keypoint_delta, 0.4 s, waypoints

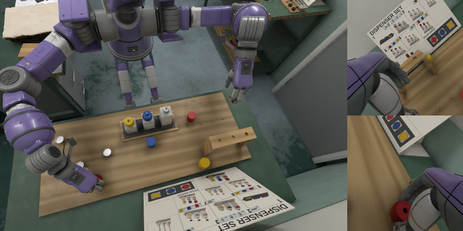R -263 738 48, 0 100 0, 82 0 -57, 37, tips 15 19 124, 24 71 126, 6 71 125, -10 40 66. L 253 526 353, 0 100 0, -7 0 100, 50, tips 15 -14 124, 24 -79 125, 6 -79 125, -10 -40 66. Base. Camera 766, 6 90 42, 100 -7 0

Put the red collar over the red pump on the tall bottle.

R508485508514501489487501511t501514497i499494498m500494498r500500497 L500500500500500504500500495t501500500r500500500 B500500500
